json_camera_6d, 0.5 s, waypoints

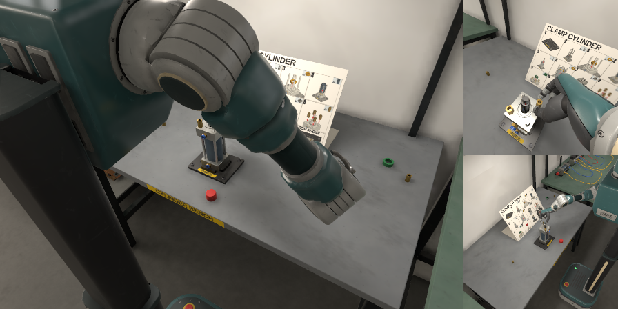R -30 -111 985, -35 58 73, 36 -64 68, 7, tips 13 31 125, 15 62 126, 7 45 63, -9 43 56, -22 42 51. Base. Camera 771, -6 -74 -67
{"arm": {"position": [-0.030, -0.111, 0.985], "rotation": [-0.867, -0.498, -0.016, 0.356, -0.643, 0.678], "gripper": 0.007, "thumb": [0.013, 0.031, 0.125], "index": [0.015, 0.062, 0.126], "middle": [0.007, 0.045, 0.063], "ring": [-0.009, 0.043, 0.056], "little": [-0.022, 0.042, 0.051]}, "base": [0.000, 0.000, 0.000]}

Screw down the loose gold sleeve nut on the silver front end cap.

{"arm": {"position": [-0.029, -0.113, 0.986], "rotation": [-0.802, 0.022, -0.597, -0.506, -0.556, 0.659], "gripper": 0.009, "thumb": [0.014, 0.029, 0.125], "index": [0.015, 0.064, 0.126], "middle": [0.007, 0.044, 0.070], "ring": [-0.010, 0.041, 0.063], "little": [-0.021, 0.040, 0.057]}, "base": [0.000, 0.000, 0.000]}
